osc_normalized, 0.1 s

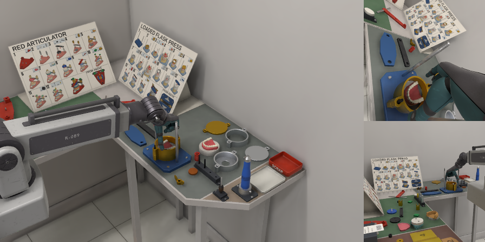R 640 59 928, 9 -10 -99, 76 64 0, 60, tips 15 -8 122, 16 100 120, 7 33 75, -8 28 68, -17 31 60. Base. Camera -122 -1188 2029, 45 68 -57, 83 -56 -1

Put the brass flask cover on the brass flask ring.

[0.069, 0.008, 0.089, 0.012, 0.006, -0.028, -0.34, 0.000, 0.000, 0.000, 0.000, 0.000, 0.000, 0.000, 0.002, 0.014, -0.003, 0.006, 0.009, -0.001, 0.003, 0.011, 0.000, 0.000, 0.000]
